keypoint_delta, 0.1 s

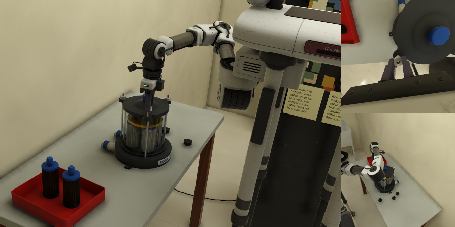R -23 613 1312, -1 100 1, 26 0 97, 21. Base. Camera 880, 4 43 90, 100 -9 0

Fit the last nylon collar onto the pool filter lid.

R500505500505500520494500479
